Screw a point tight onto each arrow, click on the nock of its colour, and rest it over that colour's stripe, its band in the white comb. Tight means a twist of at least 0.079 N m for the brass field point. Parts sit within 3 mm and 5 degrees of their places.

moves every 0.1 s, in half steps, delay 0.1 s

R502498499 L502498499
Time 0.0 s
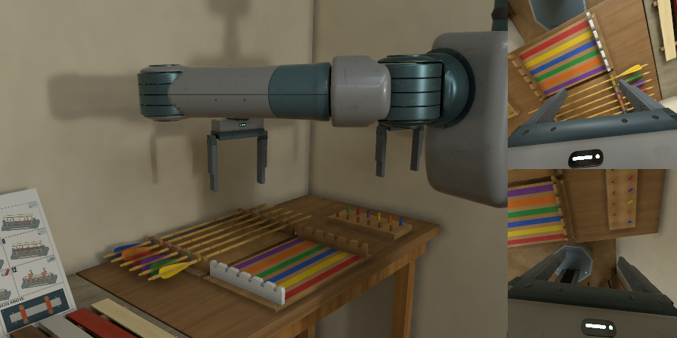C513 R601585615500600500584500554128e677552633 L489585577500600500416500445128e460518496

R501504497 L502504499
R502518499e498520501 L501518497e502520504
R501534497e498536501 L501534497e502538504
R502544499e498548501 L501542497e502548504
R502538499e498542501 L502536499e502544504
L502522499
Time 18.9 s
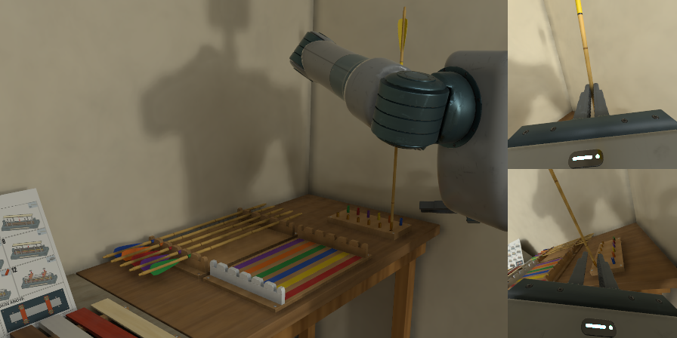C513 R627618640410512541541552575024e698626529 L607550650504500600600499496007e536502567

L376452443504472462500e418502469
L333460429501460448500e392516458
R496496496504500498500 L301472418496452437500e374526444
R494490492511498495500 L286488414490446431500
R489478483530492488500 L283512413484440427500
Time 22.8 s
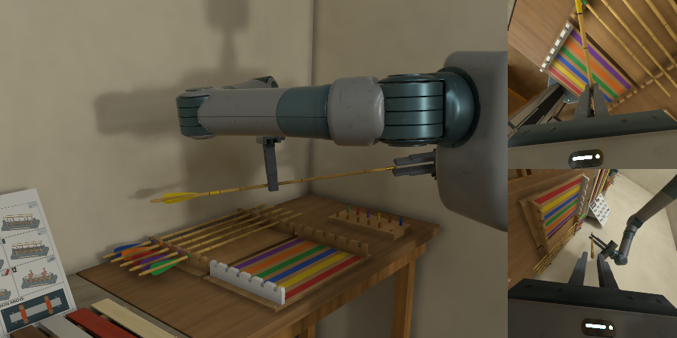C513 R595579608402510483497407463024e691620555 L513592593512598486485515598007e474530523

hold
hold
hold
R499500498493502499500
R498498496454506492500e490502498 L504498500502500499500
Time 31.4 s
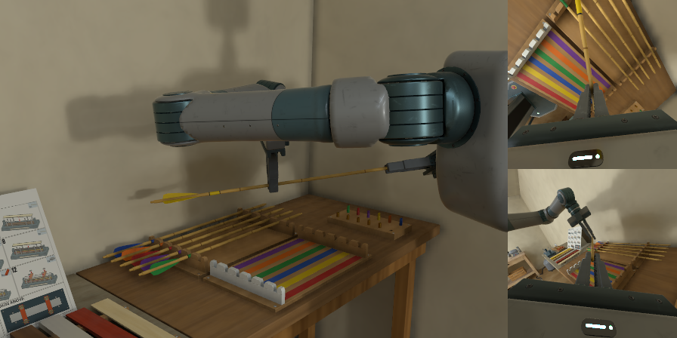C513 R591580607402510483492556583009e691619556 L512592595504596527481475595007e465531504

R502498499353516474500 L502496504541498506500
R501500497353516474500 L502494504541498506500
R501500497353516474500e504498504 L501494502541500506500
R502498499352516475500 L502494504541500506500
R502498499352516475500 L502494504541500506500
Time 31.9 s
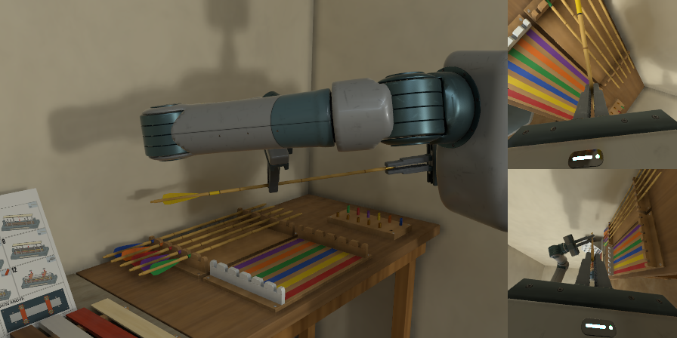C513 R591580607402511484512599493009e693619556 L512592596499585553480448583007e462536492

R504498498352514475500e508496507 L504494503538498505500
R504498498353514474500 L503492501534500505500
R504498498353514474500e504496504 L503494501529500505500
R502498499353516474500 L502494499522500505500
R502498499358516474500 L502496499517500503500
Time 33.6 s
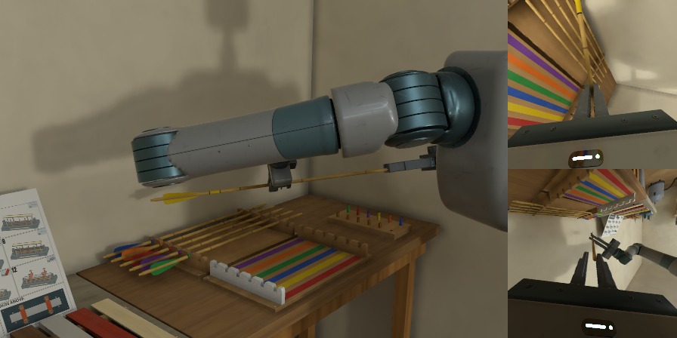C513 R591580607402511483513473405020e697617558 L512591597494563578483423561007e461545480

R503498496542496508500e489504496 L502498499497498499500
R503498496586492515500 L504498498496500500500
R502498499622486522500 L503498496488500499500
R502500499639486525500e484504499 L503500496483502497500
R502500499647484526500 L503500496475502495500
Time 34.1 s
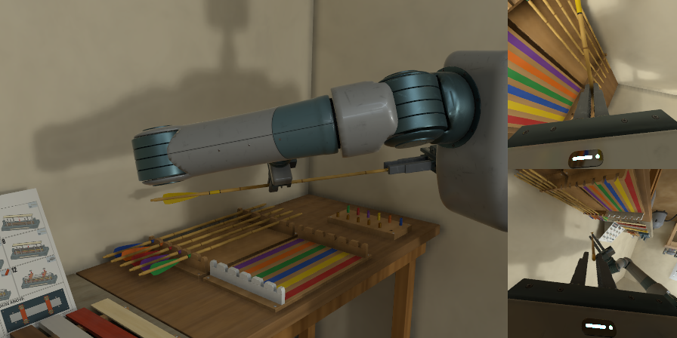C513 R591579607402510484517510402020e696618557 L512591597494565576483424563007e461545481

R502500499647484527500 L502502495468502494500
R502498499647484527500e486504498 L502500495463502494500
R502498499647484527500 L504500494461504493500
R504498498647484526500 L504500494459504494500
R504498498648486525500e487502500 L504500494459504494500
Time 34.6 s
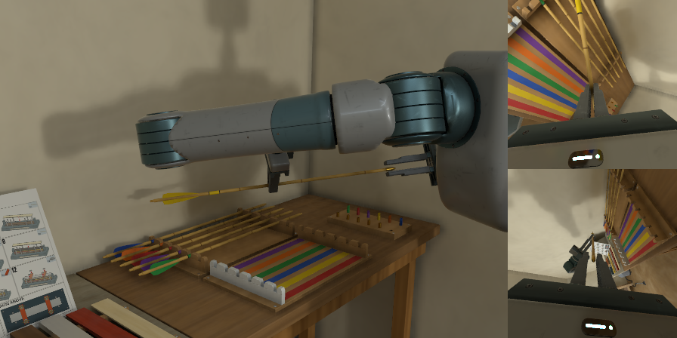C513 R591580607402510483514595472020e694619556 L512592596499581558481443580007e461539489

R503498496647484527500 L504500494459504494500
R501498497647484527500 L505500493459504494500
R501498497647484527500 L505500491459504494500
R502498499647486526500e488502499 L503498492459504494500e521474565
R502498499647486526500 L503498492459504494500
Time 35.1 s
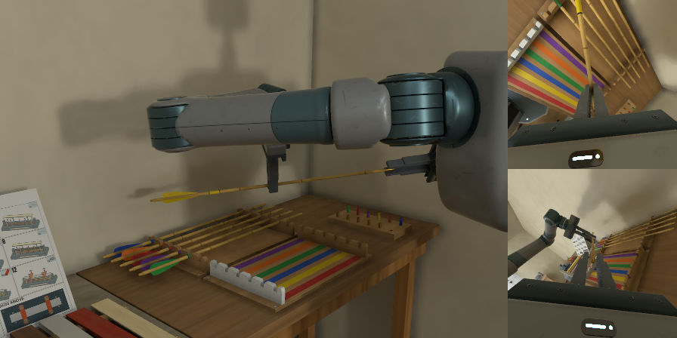C513 R591580607402510483496572569020e692619556 L512592595504595532482469593007e464533500

R502498499647484526500 L504496494459504494500
R502498499649484526500e489502501 L503498492459504494500
R502498499649484526500 L505498491459504494500
R504498498647484527500 L503498492461504493500
R503498496647484527500e490502498 L503496492461504493500
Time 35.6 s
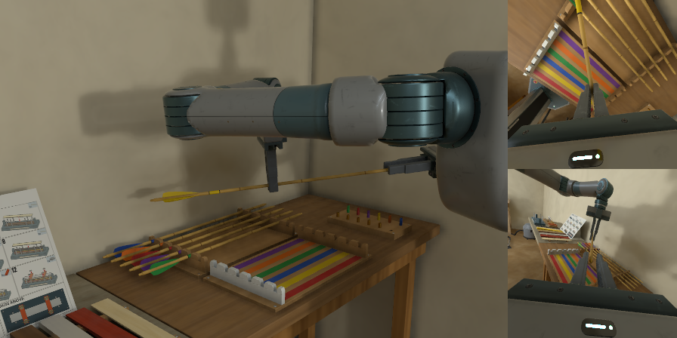C513 R591580607402510483481475595020e690620556 L513592594509600503484499599007e469529514

R503498496647484527500 L503496492462504495500
R501498497647486527500 L504496494466502495500
R501498497647486527500e490502498 L504496494471502496500
R501498497647486527500 L502496495479502497500
R501498497647484526500 L502496495486502498500
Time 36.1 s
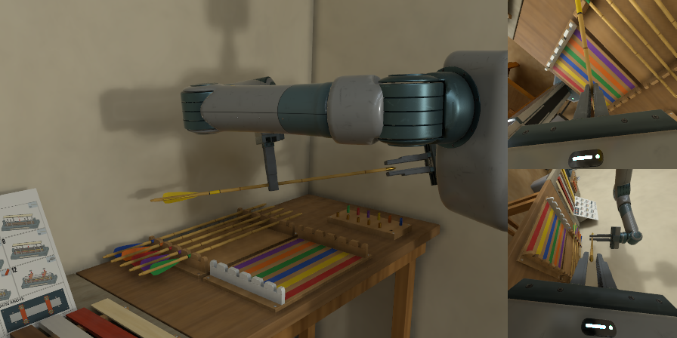C513 R591580607402510483486404524020e689620555 L513592593513597478486524596007e476528526

R501498497614488519500e492500502 L503498496491502500500
R502498499569492513480 L503498496496500500500
hold
hold
hold
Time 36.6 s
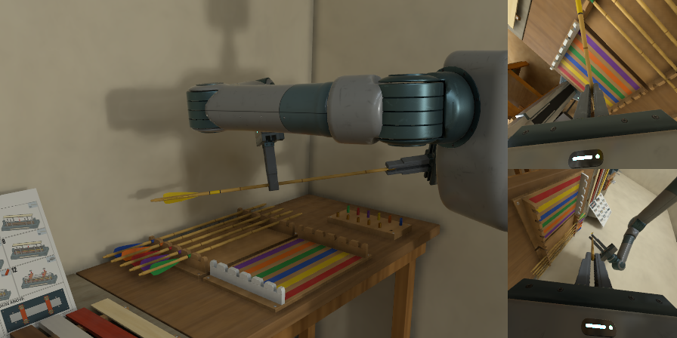C513 R591580607402510483496407463009e688620555 L513592592513595473487529595007e478528529

hold
R501498497468504494500 L502498499502500499500
R501498497421508485500 L500498500504498500500
R501498497382512478500e502498504 L500498500510498502500
R501498497361514475500 L500498500517498503500
R501498497356516475500 L500498500524496504500
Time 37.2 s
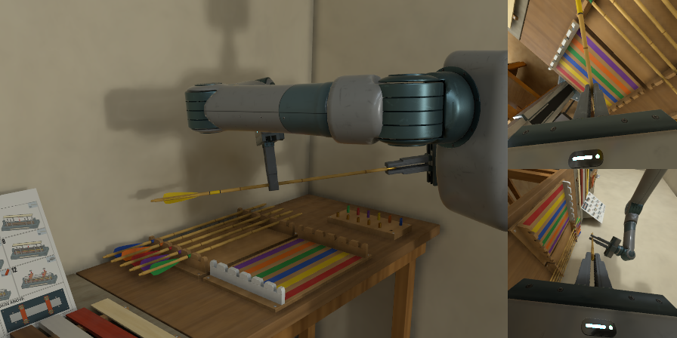C513 R591580607402511483488401505008e689620555 L513592593513596476487526596007e478528528

R501498497353516474500e502500504 L501500502531496505500
R501498497353516474500 L499500503537496506500
R501498497353516473500 L500500504539496507500e465500439
R501498497353516473500 L500498504539496507500
R502498499353516474500e503498505 L500498504539496507500
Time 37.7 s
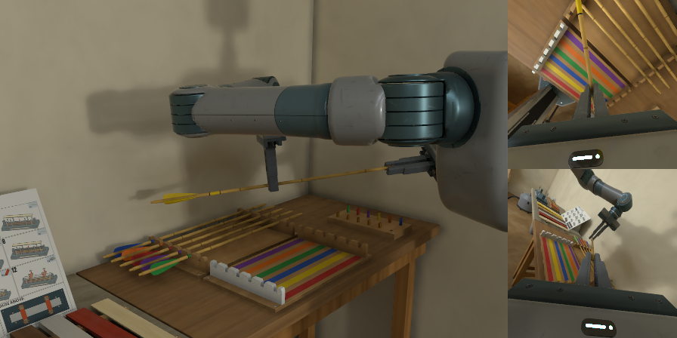C513 R591580607402511483481458588008e690620555 L513592594510599499484503599007e471529518

R504498498353516474500 L502496504539496507500
R502498499353516474500e500498504 L502496504541496506500
R502498499353516474500 L500496504541496506500
R502498499353516474500 L500496504541498506500
R502498499353516474500e504496504 L501496502541498506500
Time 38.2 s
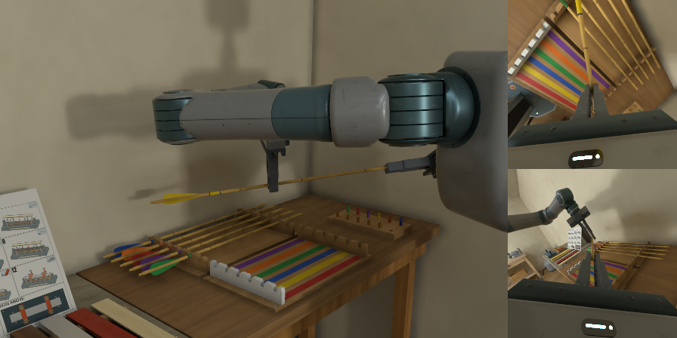C513 R591580607402510484492557581008e691620556 L512592595504596527481474595007e465530505

R502498499352516475500 L501494502541498506500
R504498498352516475500e502498504 L501494502541498506500
R504498498351514474500 L502494504541500506500
R504498498353514474500e505498506 L502496504541500506500
R502498499353516474500 L502494504541498506500
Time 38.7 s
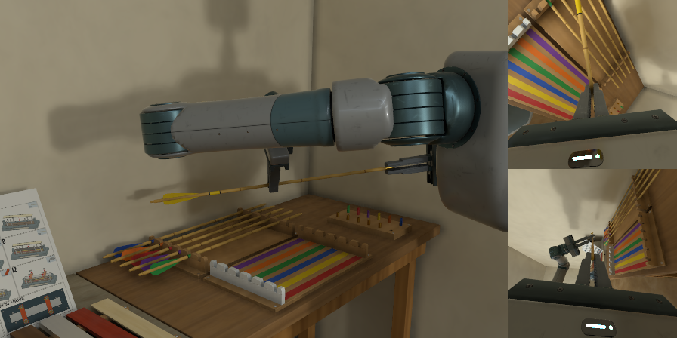C513 R591580607402510484510599501008e693619556 L512592596499586551480450584007e462535494

R502498499353516474500 L501494502541498506500
R502498499353516474500e506496504 L501494502537498506500
R504498498353516474500 L503494501532500506500
R502498499352516475500 L503494501525500505500
R502500499351516474500e507496505 L502496499518500505500
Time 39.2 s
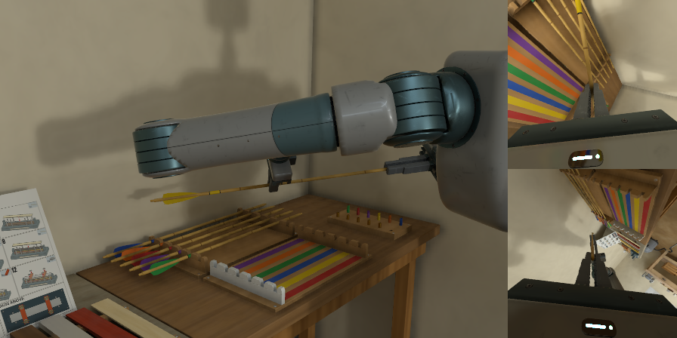C513 R591580607402511484519539410009e695618557 L512591597494568573481427566008e461542484

R502498499376512479500
R502498499421508485500 L502496499507500501500
R502498499463504494500
hold
hold
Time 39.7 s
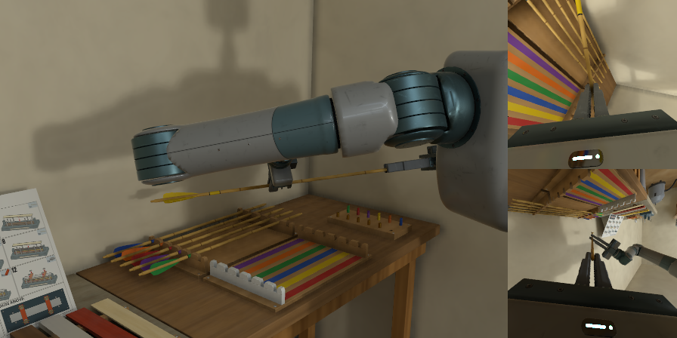C513 R591580607402510484513474404009e696618557 L512591597493563578482423561007e461544481

R503498496
R503498496500500500515
L502498499
hold
hold
R504498500
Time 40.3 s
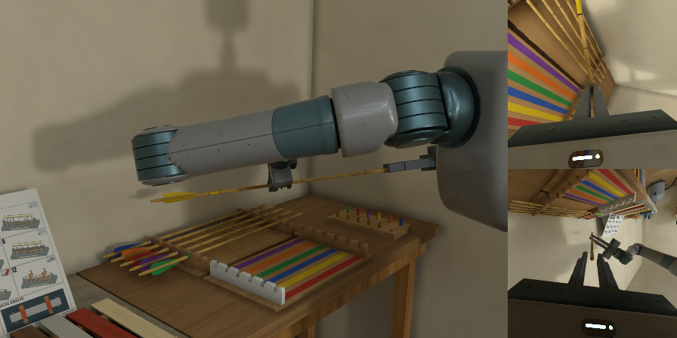C513 R591579607402510484513473404024e696618557 L512591597493562578482422561007e461545480

R516498501
R531496505
R551494508
R563494511504500500500 L504498498498500501500
R555502522519502502500 L509500496494496496500
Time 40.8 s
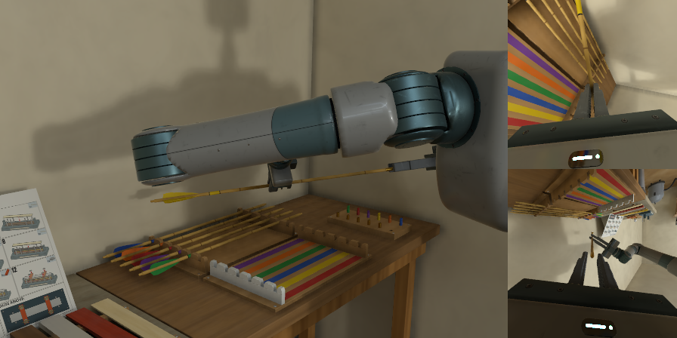C513 R596579608402511484513474404024e699617557 L512591597494562578482422561007e461545480

R536514531538502501500e511498499 L517506494486488494500
R516532550570502501500 L532514488472476485500
R502548566597502499500 L547522483456464479500
R498562581621498496500 L564528480442452473500e538490649
R498572590633492490500 L576532473430444468500e552488664
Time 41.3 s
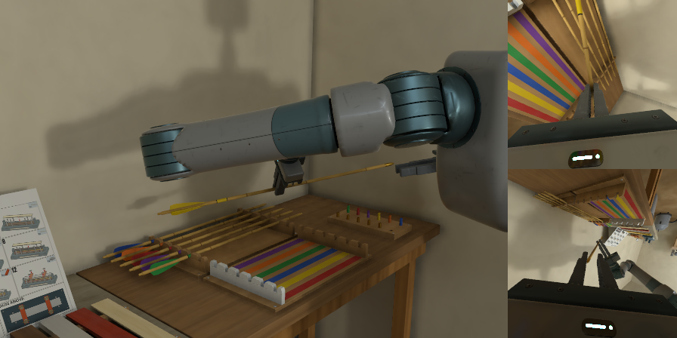C513 R601584617402516491512514402024e702616557 L517593595489575565467436569007e462545490

R500578594640484480500 L585532469425440466500e562490661
R501578596641478473500 L586532466426436463500
R501578596640474462500 L581526469434432466500
R501578596638470454500 L569522473444428468500
R501580597636468446500 L550514480461420475500
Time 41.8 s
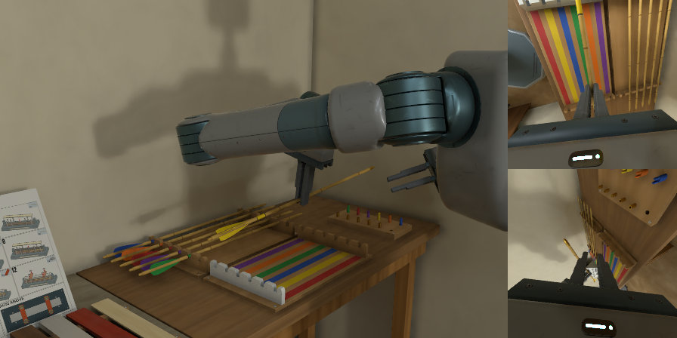C513 R601601637407536503531585457024e701612565 L533600590493598516425484564007e474544520

R502580599633464441500 L532510484475412481500
R505578600631462435500 L515504490488404490500
R505574600627458432500 L506500495497398495500
R504570598620456432500 L503498496501396497500e504500504
R506566593610456434500 L501500497500396500500e497482504
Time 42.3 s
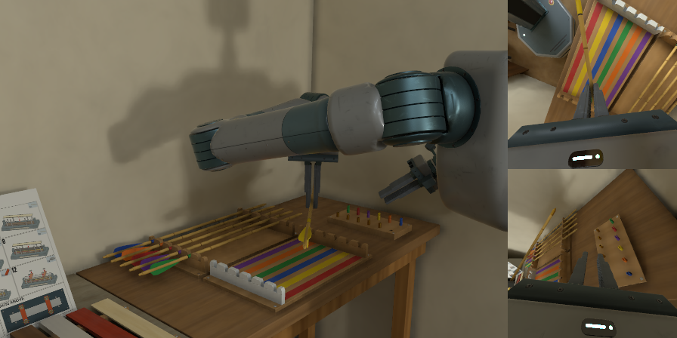C513 R602617657425561526565561546024e703604576 L538602587500600500400500506007e480548527

R504554576590460442500 L500498500500396500500
R502540559569466455500 L498500501500396500500
R502522535543478470500 L490500507500396500500
R500510518523488484500 L478504515500394500500
R500502504 L461510528500394500500e502508499
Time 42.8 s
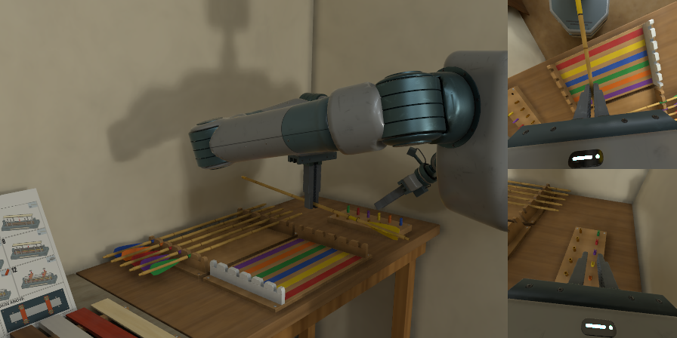C513 R602627671439566544560503580024e703599583 L538602588500600499422500437007e480547527

L446516540501396502500
L435518550503400501500
L433518553503406501500
L440514545503420501500
L452510535501438502500
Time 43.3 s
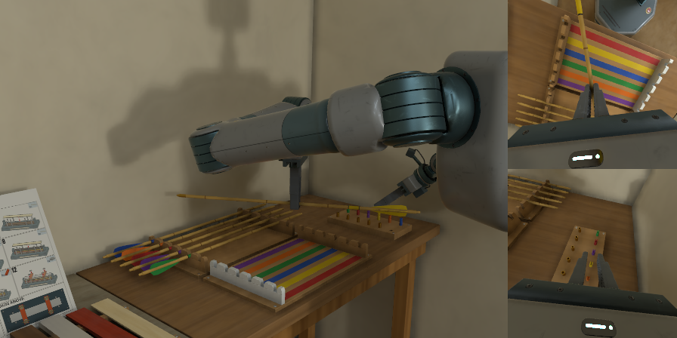C513 R602627672439566545559500581024e703599583 L526606598501600499483500401007e480550527

L472506520501462502500
hold
L496500502
hold
L499498498500498500500
hold
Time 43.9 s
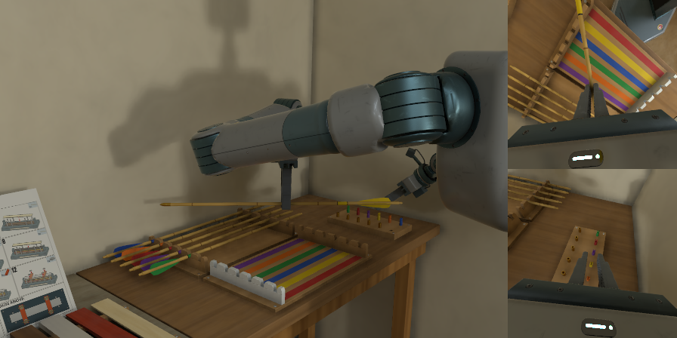C513 R602627672439566545559500581024e703599583 L522607601500600500505500400007e481551527

hold
hold
R501506497
R501518497
R501536497
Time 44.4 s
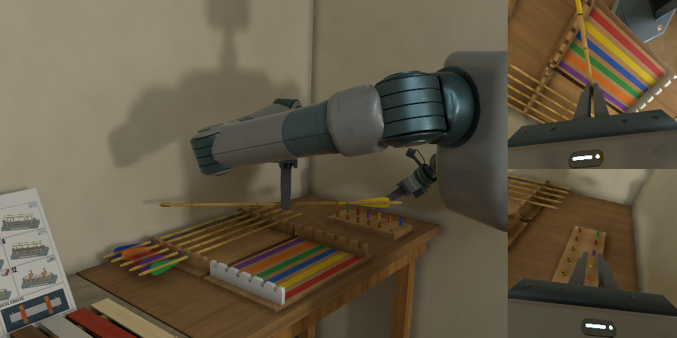C513 R602628672439566545559500581024e703599583 L521607602500600500506500400007e481551527

R500546500
R500542500
R500530500
hold
R501504497500500500476
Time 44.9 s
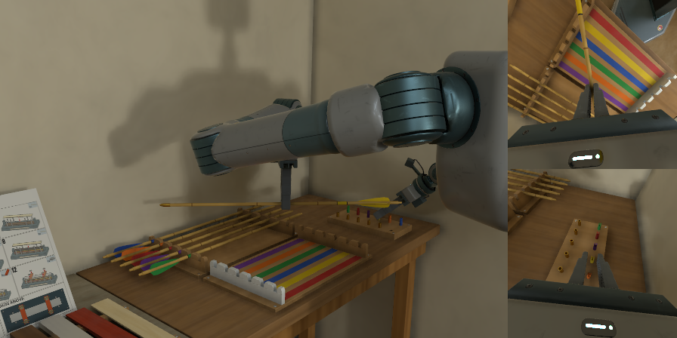C513 R602636672439566544559500581024e702601581 L521607602500600500506500400007e481551527

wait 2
R499498498500500500500
hold
R501496497 L501498497
R501490497
R501472497
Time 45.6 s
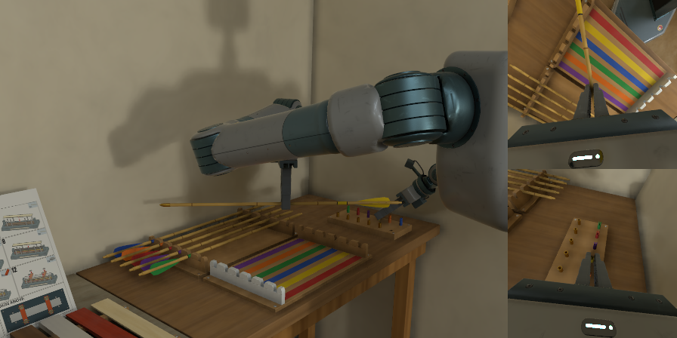C513 R602636672439566545559500580008e702601581 L521607602500600500506500400007e481551527

R501452497
R503440492496504504500
R509440482489512510500
R516448461476528523500
R528454439461546539500
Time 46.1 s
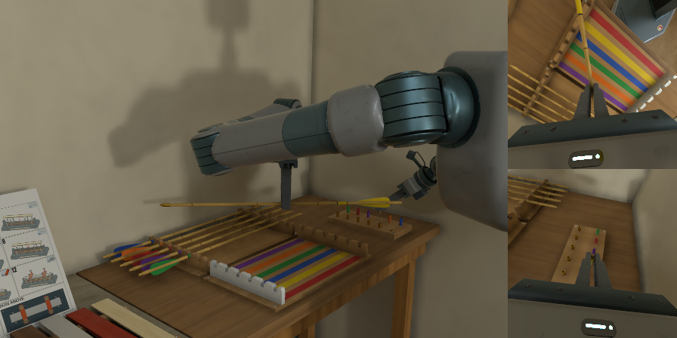C513 R603628671439566545561503579008e704600582 L521607601500600500506500400007e481551527

R540452413443566555500e507568405
R550448397429580569500 L502498499
R557446385419586576500 L507498505
R559446381416588578500 L512498516
R560446379412586579500 L524498530
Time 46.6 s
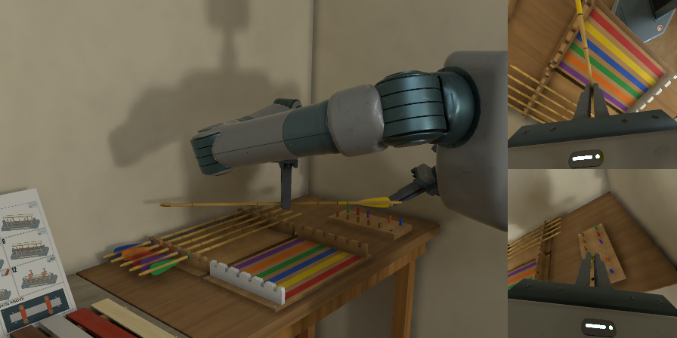C513 R610618655436560548576554536008e705612563 L522607602500600500506500400007e481551527

R559446381410584580500 L534498546
R552450385410578580500e412558372 L540498554
R541454393417570575500e403546385 L544496556
R518466411432554561500e404532409 L537496547
R498476432449540545500 L529496535
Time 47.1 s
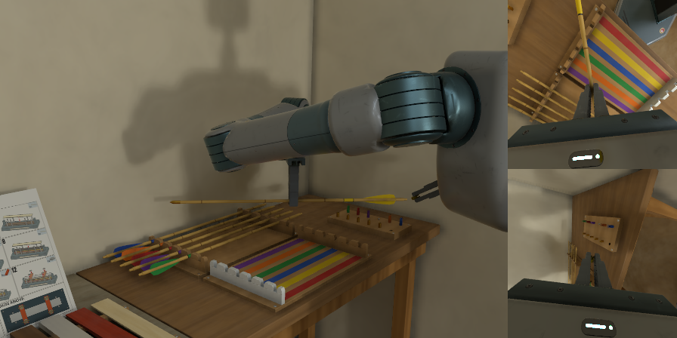C513 R621607631433553552532584455008e692626536 L528607611501600499506499400007e489551536

R483488457469522527500 L517498521
R482494478485512514500
R488498490
hold
hold
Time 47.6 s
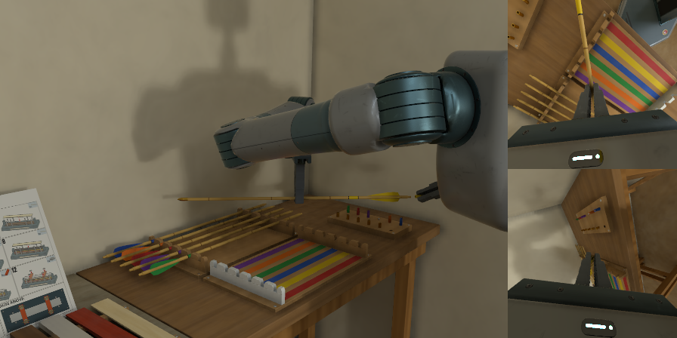C513 R620605622431551552504574433008e680628526 L532607616500600500506500400007e493550541

hold
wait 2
R499500498
R495500498
R490500498
R483498497
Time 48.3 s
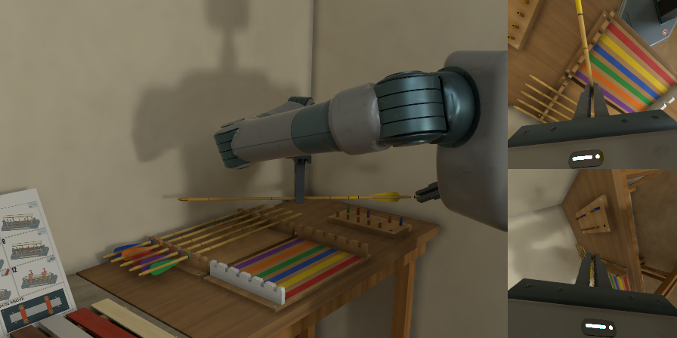C513 R619605622431550552504574433008e679628526 L532607615500600500506500400007e493550541

R476498496
R471496496
R471496496
R471498496
R471498496
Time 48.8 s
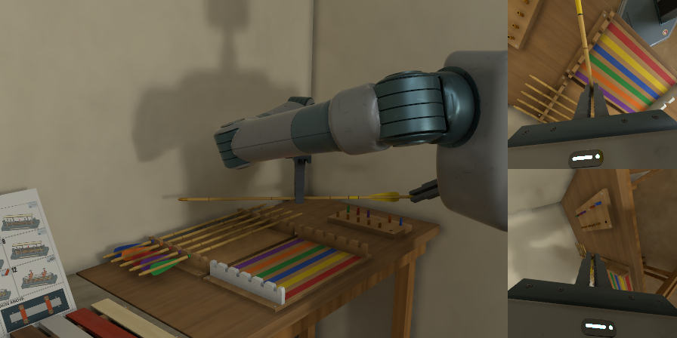C513 R615605622431550552504575433008e675629526 L532607615500600500506500400007e493550541

R473498495
R475496495
hold
R484498495499496503500
R487498495
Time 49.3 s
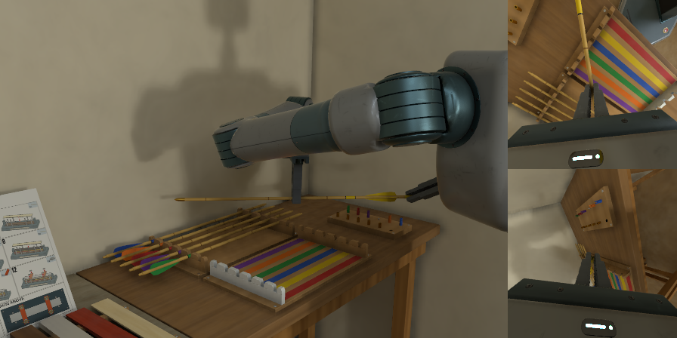C513 R612605622433551553504575433008e672629526 L530607615499600500507500400007e492550540

R491498495
R500498496
R512498496
R516498496
R517500498
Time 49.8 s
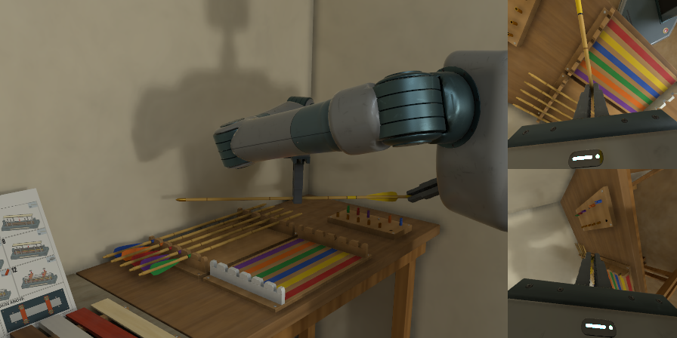C513 R613605622432551552504574433008e674629526 L531607615499600500506500400007e492550540

R515500499
hold
hold
hold
R506500499500500500516
hold
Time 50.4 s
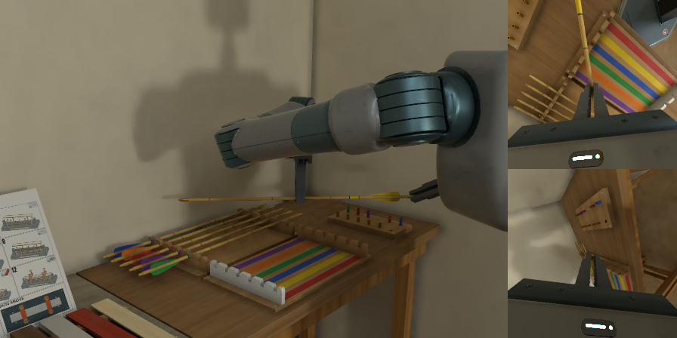C513 R615605622431550552504574433008e676629526 L532607616500600500506500400007e493550541

hold
hold
R504498498 L499498498
R515498499 L487498497
R531498500 L476498496
R550498502 L467496487500506500500
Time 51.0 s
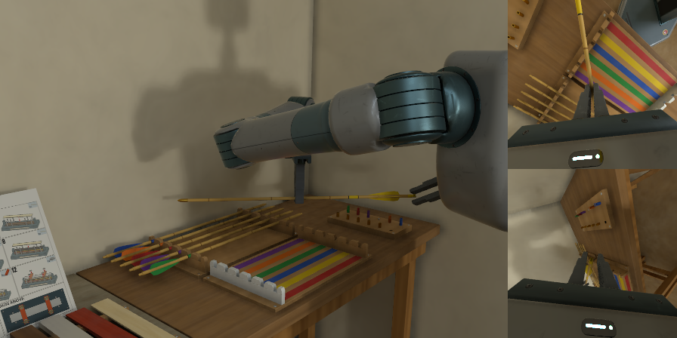C513 R616605622431550551504574433024e677629526 L531607615500600500506500400007e493550540

R559498502 L468494476500514500500
R547498501 L489490454500534500500
R528498502502500499500 L515486432500552500500e464490464
R509506509506496504500 L541482406500574500500e463492461
R498516523513490509500 L555478390500590500500e465492461
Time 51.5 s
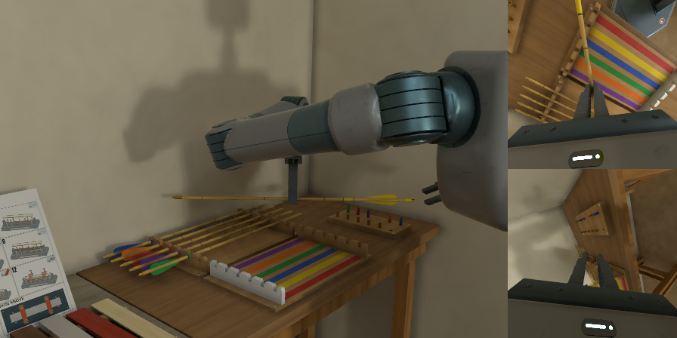C513 R625605623431550552504574433024e684628526 L527606610500600500491500400007e487549535

R491534549525478519500 L556478392498600501500e469494464
R489548572536468527500 L550480404497604499500e474490470
R490558588544466534500 L537486430497604499500
R494558588544470534500e514492538 L524492454497606499500
R497546571537478529500 L512498474498606501500
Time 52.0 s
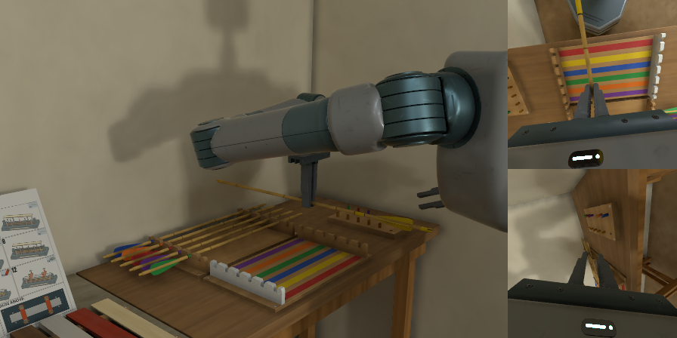C513 R623612632417532546504585448024e690628526 L537603590500600501430500428007e481547528

R499528547525486519500 L502504481499604503500
R500512522514494511500 L495520471500604504500
L489538456502604508500
L481560436504604512500
L476578420503602514500
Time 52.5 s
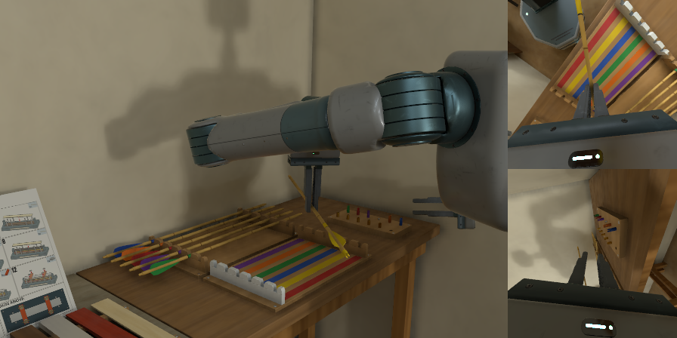C513 R622618643409512541496593464024e689627531 L538605585498600500400498495007e478546525

L476592416504594516500e471526436
R499500498 L478598419503584514500
L484594436504566512500
L489584454502546508500
L495560476502526504500
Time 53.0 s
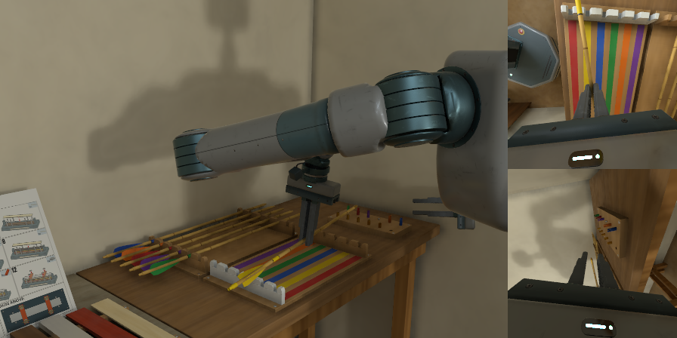C513 R622618642410512541496593464024e689627531 L533623570490599507418488556007e473552513

L496534488501512502500
L500514496
hold
hold
hold
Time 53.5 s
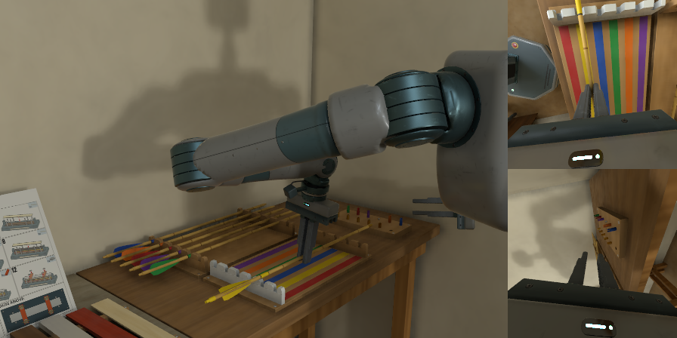C513 R622619642410512541496593464024e689627531 L532632566489599509426486565007e472555509

L503500501
L503506501502502499500
L504518503
L503528501
L502528499
L501522497
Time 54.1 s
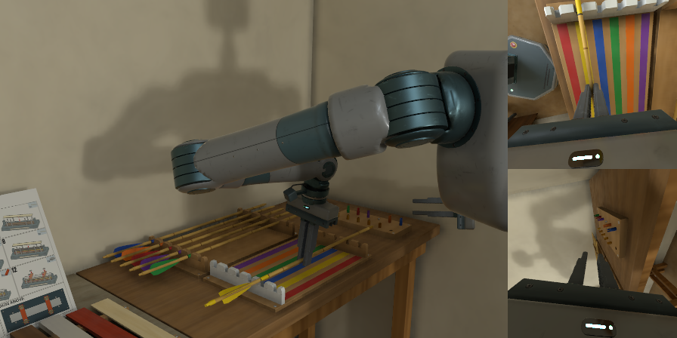C513 R622618642410512541496593464024e689627531 L532634567490599509426486566007e473557509

hold
L502504499500500500515
hold
hold
hold
